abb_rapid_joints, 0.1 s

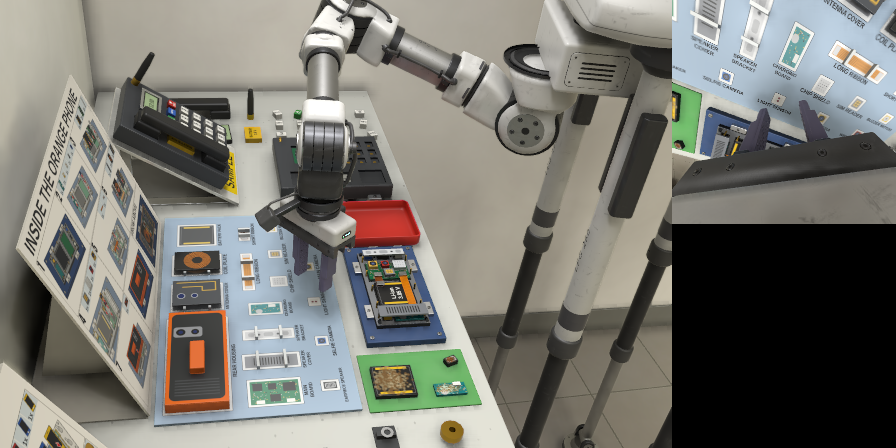R joints 16 109 -91 112 -73 82 44, 581 301 53, 1 0 -100, 78 -62 0, 42. Torso joints 579. Base. Camera 538 1168 777, 1 -81 -58, -100 -7 7
MoveAbsJ [15.9,109.3,-91.2,112.3,-72.8,81.7,43.7], vmax, fine, tool0;
g_MoveTo 41.7;
Set_torso [579.2];
Set_base [0.0,0.0,0.0];

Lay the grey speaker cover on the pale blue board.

MoveAbsJ [13.8,108.0,-88.7,115.9,-73.1,83.3,59.9], vmax, fine, tool0;
g_MoveTo 33.7;
Set_torso [578.0];
Set_base [-0.1,-0.1,0.0];
